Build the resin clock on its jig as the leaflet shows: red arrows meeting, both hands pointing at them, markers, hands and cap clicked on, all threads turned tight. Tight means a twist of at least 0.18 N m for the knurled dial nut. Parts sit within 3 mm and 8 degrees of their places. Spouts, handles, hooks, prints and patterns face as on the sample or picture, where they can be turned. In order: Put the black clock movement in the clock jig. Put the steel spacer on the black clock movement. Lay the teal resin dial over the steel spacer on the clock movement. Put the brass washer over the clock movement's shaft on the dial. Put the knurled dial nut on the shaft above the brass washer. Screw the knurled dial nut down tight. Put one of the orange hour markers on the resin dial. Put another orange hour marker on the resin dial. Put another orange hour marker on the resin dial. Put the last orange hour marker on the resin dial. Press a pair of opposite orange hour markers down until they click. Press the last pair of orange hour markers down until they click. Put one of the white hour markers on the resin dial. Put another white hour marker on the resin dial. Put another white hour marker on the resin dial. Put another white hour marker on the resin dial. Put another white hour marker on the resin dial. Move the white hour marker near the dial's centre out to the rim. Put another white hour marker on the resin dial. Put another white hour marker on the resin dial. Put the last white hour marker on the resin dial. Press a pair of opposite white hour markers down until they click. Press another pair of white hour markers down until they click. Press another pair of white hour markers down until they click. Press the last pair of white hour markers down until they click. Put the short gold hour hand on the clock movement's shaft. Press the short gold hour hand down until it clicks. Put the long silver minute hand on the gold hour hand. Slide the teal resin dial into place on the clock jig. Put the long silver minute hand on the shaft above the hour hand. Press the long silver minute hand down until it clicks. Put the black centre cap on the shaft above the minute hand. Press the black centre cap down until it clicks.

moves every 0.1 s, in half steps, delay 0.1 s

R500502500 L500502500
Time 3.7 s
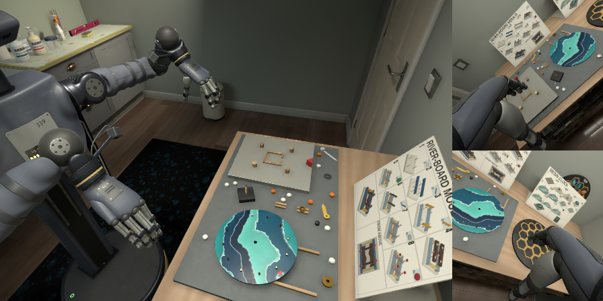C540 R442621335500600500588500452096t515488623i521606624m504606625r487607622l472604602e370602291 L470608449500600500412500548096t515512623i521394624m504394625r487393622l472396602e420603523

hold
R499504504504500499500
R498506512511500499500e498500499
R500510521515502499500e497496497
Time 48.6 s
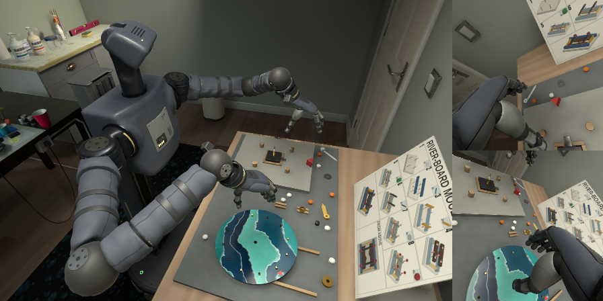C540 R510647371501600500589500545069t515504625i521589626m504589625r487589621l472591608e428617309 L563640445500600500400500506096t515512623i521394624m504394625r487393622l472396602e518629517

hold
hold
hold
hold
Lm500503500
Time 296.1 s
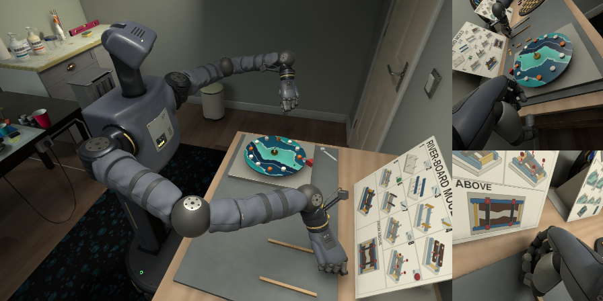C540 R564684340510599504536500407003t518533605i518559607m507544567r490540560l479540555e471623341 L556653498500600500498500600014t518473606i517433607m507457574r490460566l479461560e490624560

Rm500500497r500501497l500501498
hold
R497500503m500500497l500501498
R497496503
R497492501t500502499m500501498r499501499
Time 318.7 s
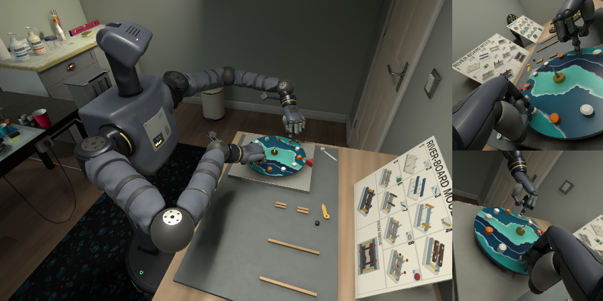C540 R519666431527594522584466542000t521544580i517553626m506544574r490540566l478539560e464623332 L558666465500594466482533593000t521456580i517450625m506456574r490460566l478461560e495634554

R506556508 L499566497i500502500
R498556506i502489496 L494566504i500499501
R492556504i502488495e504514508 L493566510i499499501
R492556499e499514502 L496564511
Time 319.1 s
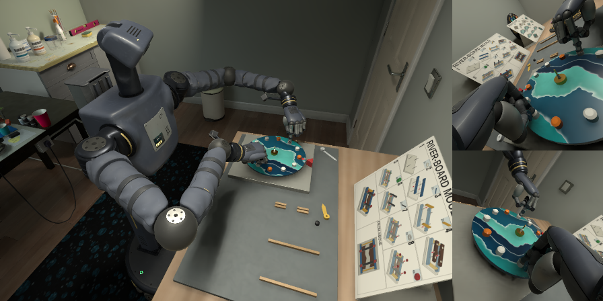C540 R520666431527594521585466541000t521544580i517550625m506544574r490540566l478539560e464622333 L558666464501594467482533593000t521456580i517453624m506456574r490460566l478461560e495633554

R495556496e497514497 L501564509i499500500
R501556496i503484494 L504564501i500502499
R508556501i503483494 L506562496
Ri503482493 Li501505498
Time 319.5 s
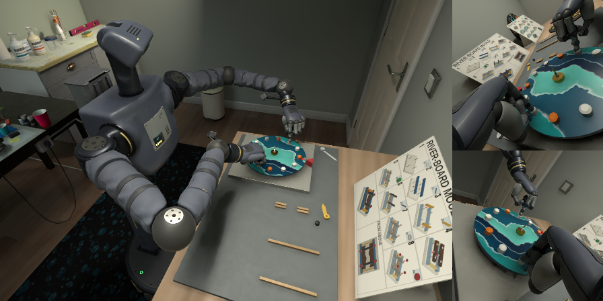C540 R519666431527594522584466542000t521544580i517553626m506544574r490540566l478539560e464622333 L558666465501594467482533593000t521456580i517449625m506456574r490460566l478461560e495633554

Ri503483493 Li500502500
Ri503483493 Li499500500
Ri504481492
R504552501 L504560501i500501499
R504534501i504480491 L503536499i500502499
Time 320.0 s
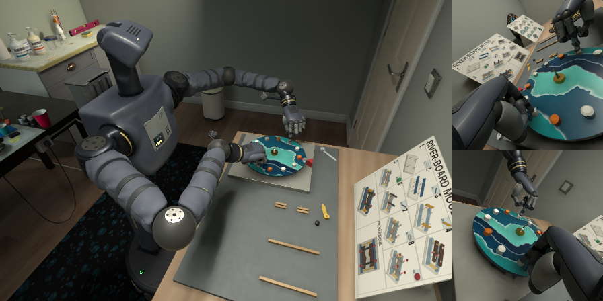C540 R520666431527594522584466542000t521544580i517551626m506544574r490540566l478539560e464622333 L558666465501594467482533593000t521456580i517451625m506456574r490460566l478461560e495633554

R504512501 L503512499i501504498
R504500501i504481491 L501498498i501505498
R497492503i503483492 L499488497
R491484510i501495498 L501480492i499498501
